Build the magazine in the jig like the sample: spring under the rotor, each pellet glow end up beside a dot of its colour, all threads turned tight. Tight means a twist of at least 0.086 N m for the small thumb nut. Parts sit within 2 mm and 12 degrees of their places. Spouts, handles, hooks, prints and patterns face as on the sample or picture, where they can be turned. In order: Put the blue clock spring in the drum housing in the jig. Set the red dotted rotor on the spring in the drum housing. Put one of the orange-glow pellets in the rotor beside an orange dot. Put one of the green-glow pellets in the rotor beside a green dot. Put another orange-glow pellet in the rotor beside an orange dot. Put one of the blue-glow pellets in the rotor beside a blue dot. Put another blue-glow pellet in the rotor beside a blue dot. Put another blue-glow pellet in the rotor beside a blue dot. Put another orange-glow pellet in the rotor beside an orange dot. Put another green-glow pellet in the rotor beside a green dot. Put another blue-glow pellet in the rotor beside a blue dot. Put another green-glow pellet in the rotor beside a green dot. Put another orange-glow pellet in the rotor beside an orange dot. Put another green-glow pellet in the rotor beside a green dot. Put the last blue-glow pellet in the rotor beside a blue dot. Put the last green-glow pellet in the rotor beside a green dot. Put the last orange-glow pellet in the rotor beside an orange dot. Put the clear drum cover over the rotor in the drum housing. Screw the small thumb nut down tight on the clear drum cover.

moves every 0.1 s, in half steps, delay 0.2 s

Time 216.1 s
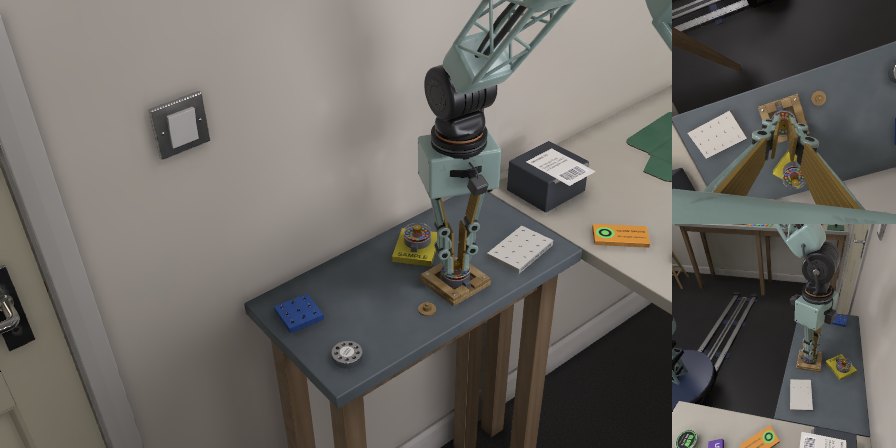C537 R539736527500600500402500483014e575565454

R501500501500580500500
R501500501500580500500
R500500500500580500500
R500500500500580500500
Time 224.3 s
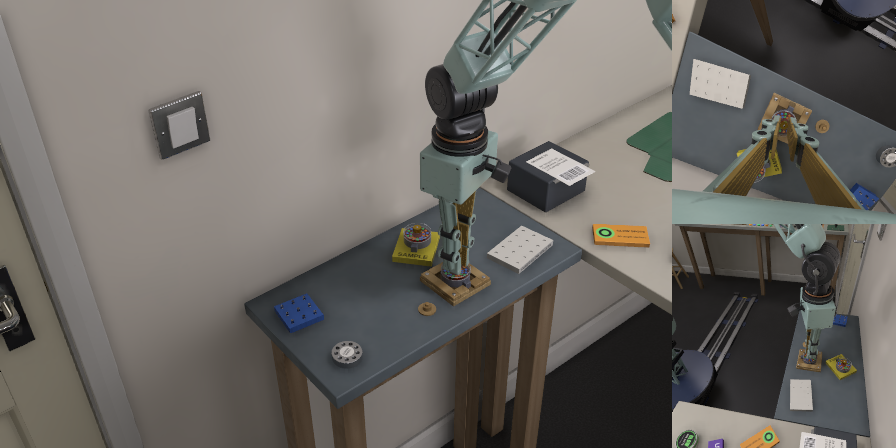C537 R539736527500600500434500425014e575565454

R500500500500580500500
R500500500500580500500
R500500500500580500500
R500500500500580500500
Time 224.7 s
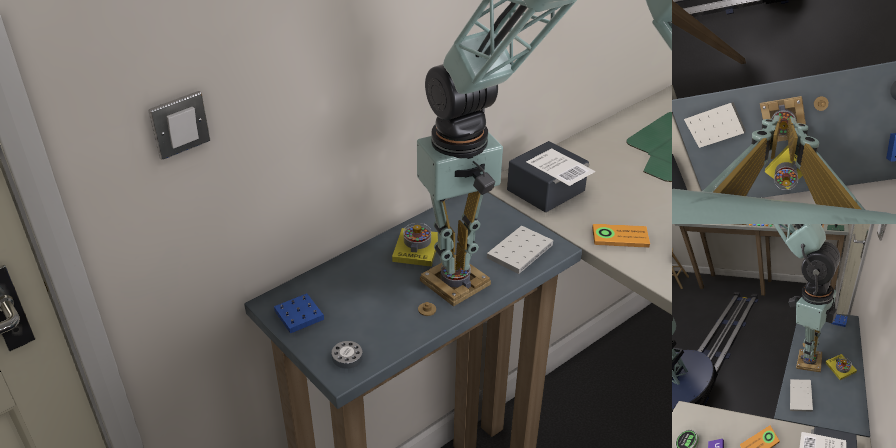C537 R539736527500600500403500475014e575565454

R500500500500580500500
R501500501500580500500
R501500501500580500500
R500500500500580500500
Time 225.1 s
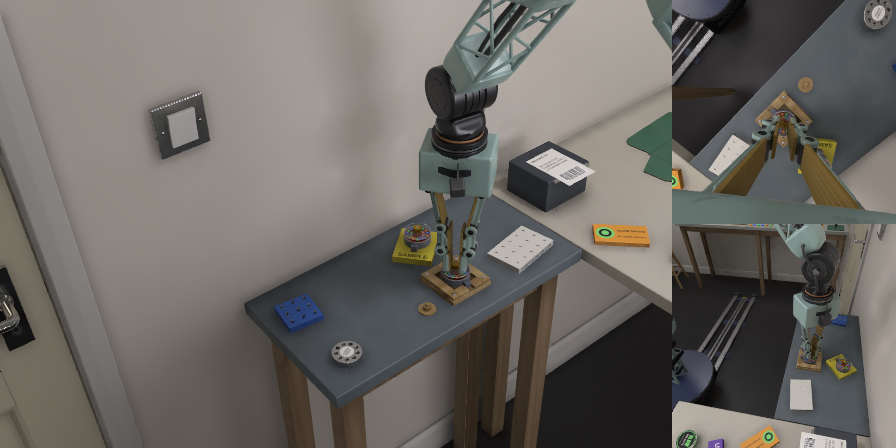C537 R539736527500600500406500535014e575565454

R500500500500580500500
R500500500500580500500
R501500501500580500500
R501500501500580500500
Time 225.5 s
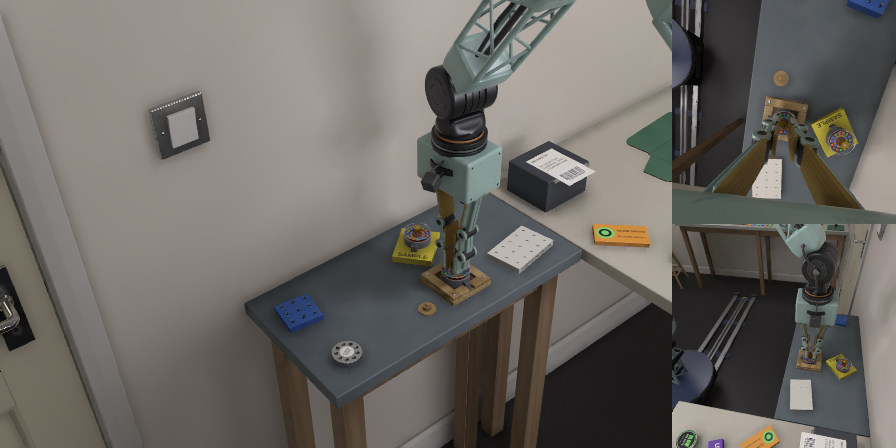C537 R539736527500600500443500582014e575565454

R500500500500580500500
R500500500500580500500
R501500499500580500500
R501500499500580500500
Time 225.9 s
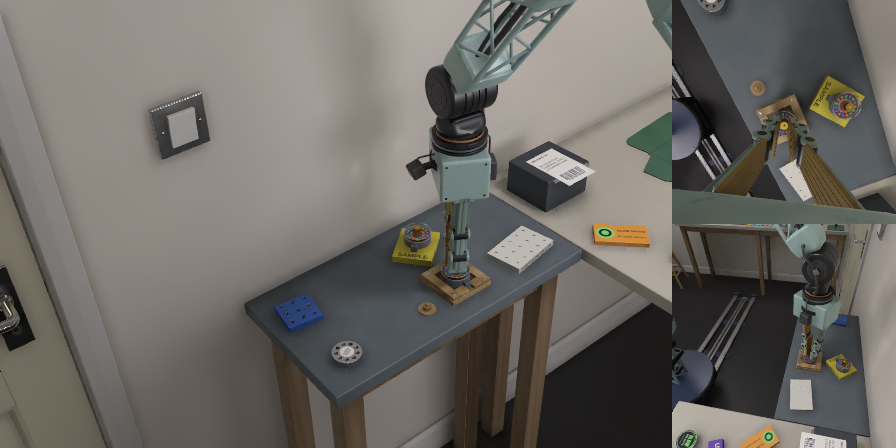C537 R539736527500600500500500600014e575565454

R500500500500580500500
R500500500500580500500
R500500500500570500510
R500500500500540500508
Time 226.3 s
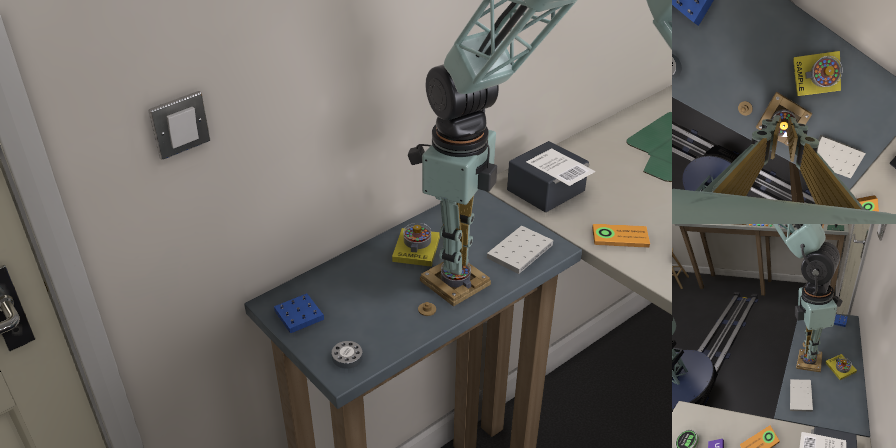C537 R539736527500600500557500582014e575565454

hold
hold
hold
hold
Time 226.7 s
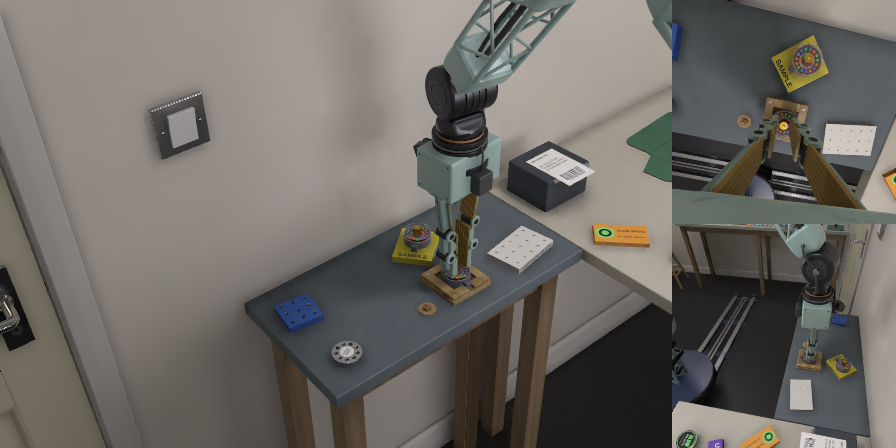C537 R539736527500600500576500565022e575565454

R500500500500466500500
R500500500500432500500
R500500500500420500500
R500500500500420500500
R500500500500420500500
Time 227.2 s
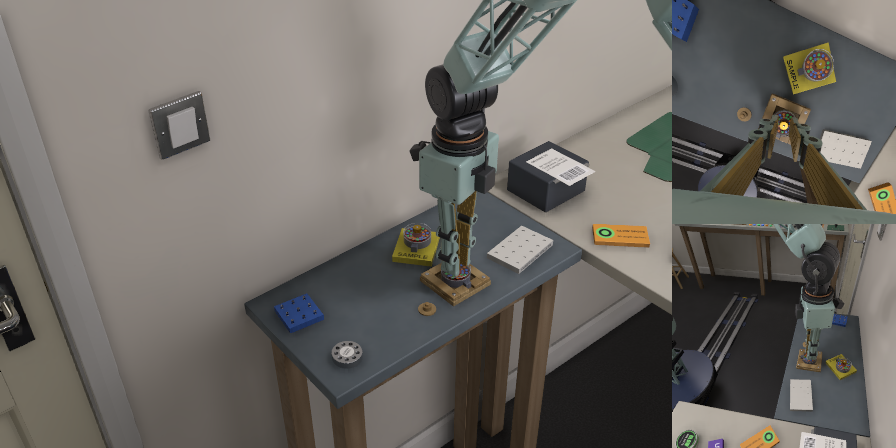C537 R539736527500600500564500577022e575565454

R500500500500418500500
R500500500500420500500
R500500500500420500500
R500500500500420500500
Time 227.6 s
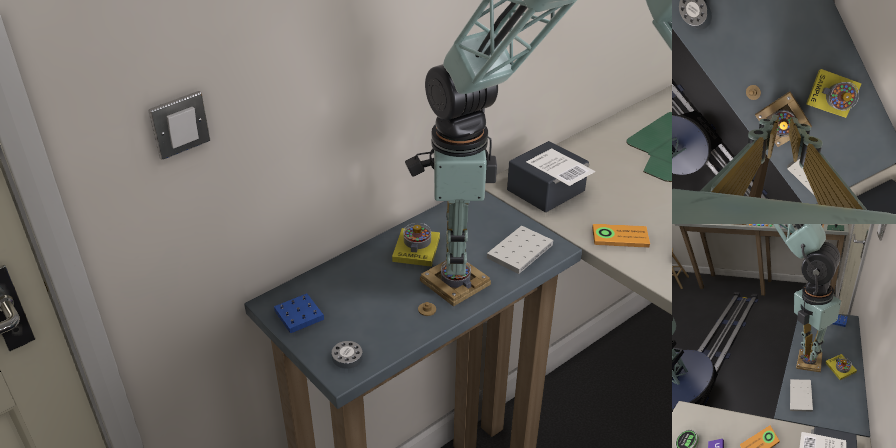C537 R539736527500600500500500600022e575565454

R500500500500420500500
R500500500500420500500
R500500500500420500500
R500500500500420500500
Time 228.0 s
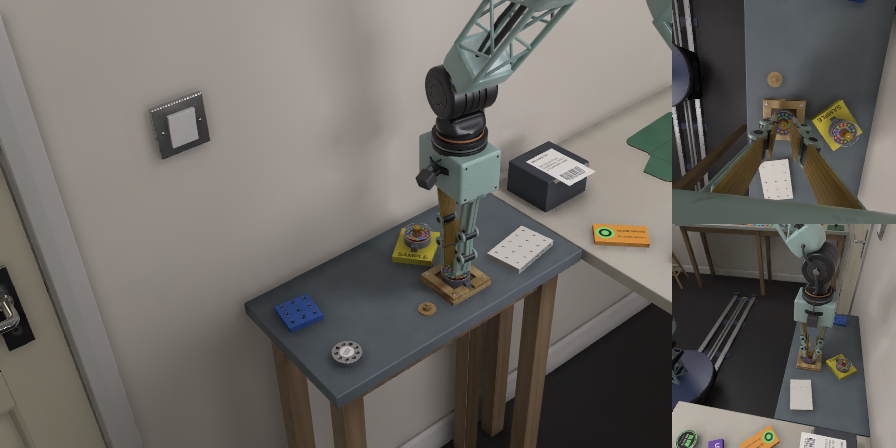C537 R539736527500600500443500582022e575565454

R500500500500420500500
R500500500500420500500
R500500500500420500500
R500500500500420500500
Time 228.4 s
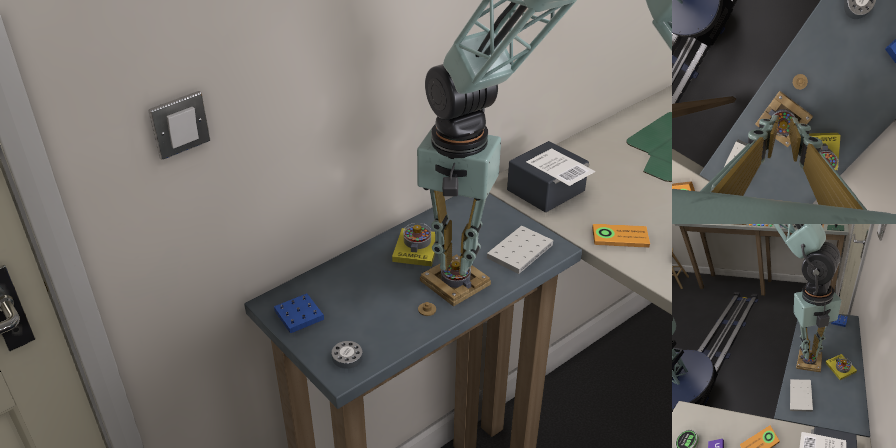C537 R539736527500600500406500535022e575565454

R500500500500420500500
R500500500500420500500
R500500500500420500500
R500500500500420500500
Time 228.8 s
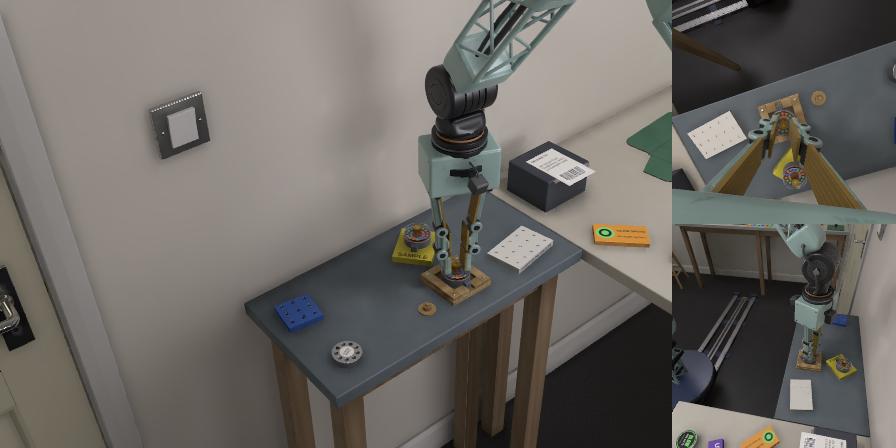C537 R539736527500600500403500475022e575565454

R500500500500420500500
R500500500500420500500
R500500500500420500500
R500500500500420500500
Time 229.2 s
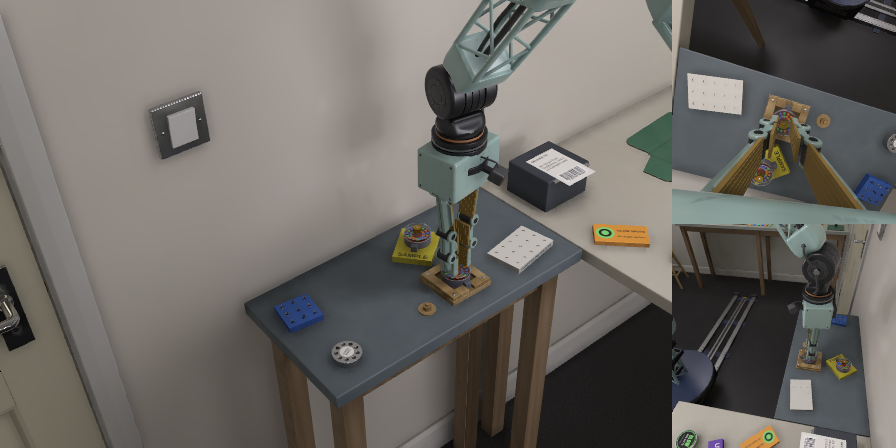C537 R539736527500600500434500424022e575565454

R500500500500420500500
R500500500501420501500
R500500500501420501500
R500500500500420500500
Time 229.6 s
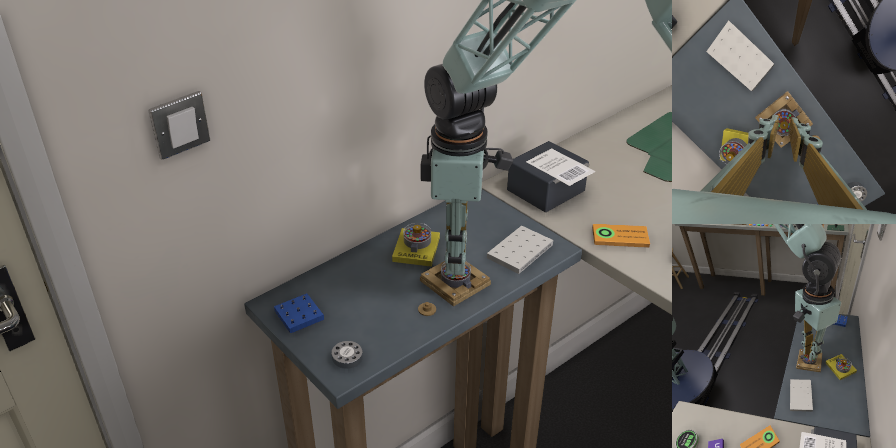C537 R539736527500600500489500401022e575565454

R500500500500420500500
R500500500500420500500
R500498500500420500500
R500500500500420500500
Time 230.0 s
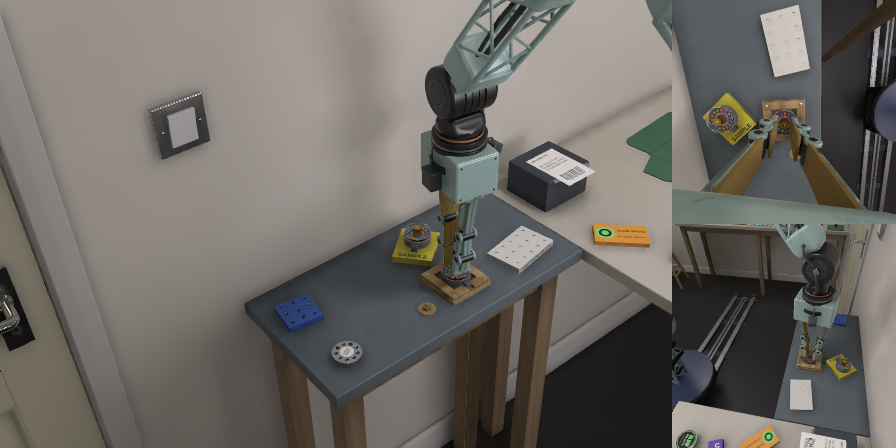C537 R539736527500600500548500412022e575565454

R500500500500430500500
R500500500500460500500
hold
hold
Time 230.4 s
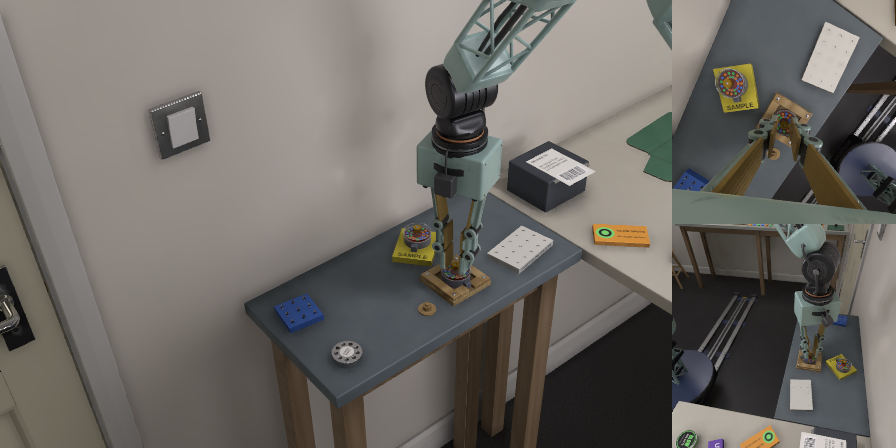C537 R539735527500600500588500453022e575565454

R500500500500500500486
hold
hold
hold
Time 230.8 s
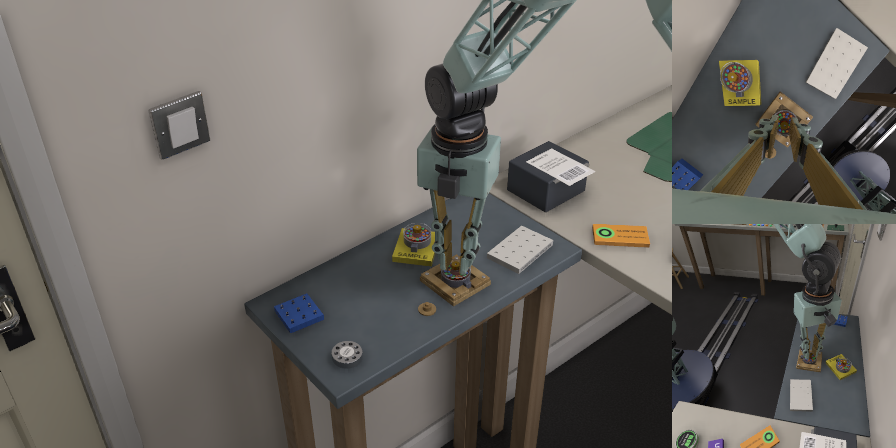C537 R539735527500600500591500458022e575565454

hold
hold
R500500500500500500493
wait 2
R500500500500534500500
R500500500500568500500
